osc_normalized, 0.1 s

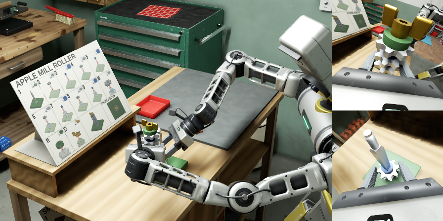R 573 -93 73, 74 22 -64, 28 -96 0, 59. L 592 50 194, -10 -95 -31, -99 10 0, 57. Base. Camera 488 1280 1008, 4 -87 -49, -100 -4 -1

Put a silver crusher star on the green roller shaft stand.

[0.000, 0.000, 0.000, 0.000, 0.000, 0.000, -0.38, 0.000, 0.000, 0.000, 0.000, 0.000, 0.000, 0.23, 0.000, 0.000, 0.000]
